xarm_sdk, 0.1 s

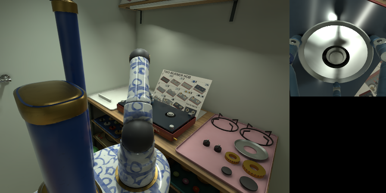R 486 399 90, 2 0 -100, 97 -23 2, 139, tips 0 -82 146, 66 35 147, -67 35 147. Base. Camera -220 -291 527, 67 64 -38, 70 -71 4
arm.set_servo_cartesian([485.6, 399.0, 90.1, 178.8, 0.0, 76.9])
arm.set_gripper_position(829)
arm.move_thumb(0.0, -81.6, 146.1)
arm.move_index(66.0, 34.5, 146.9)
arm.move_middle(-67.4, 34.9, 147.3)
base.move(0.0, 0.0, 0.0)

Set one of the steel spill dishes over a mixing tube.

arm.set_servo_cartesian([485.5, 398.2, 87.8, 178.8, 0.0, 76.9])
arm.set_gripper_position(742)
arm.move_thumb(0.0, -64.6, 150.4)
arm.move_index(45.1, 21.3, 150.0)
arm.move_middle(-48.2, 22.4, 151.3)
